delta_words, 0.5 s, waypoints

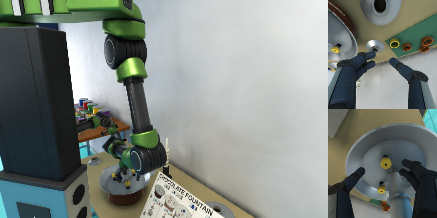R -179 653 859, 0 99 14, -100 1 -6, 78, tips 0 -47 146, 12 50 146, -12 46 147. L -292 579 1160, 44 89 9, -14 -3 99, 30, tips 0 24 145, 12 -23 147, -12 -23 146. Base. Camera 810, 1 28 96, 100 -2 0

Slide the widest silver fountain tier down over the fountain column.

R right 164 up 56 away 3 tipaway 2 cw 32 tipright 13 open 22t500488500i500508500m500512499 L up 1 near 1 tipaway 0 open 1t500500500i500500500m500500500 B500500500
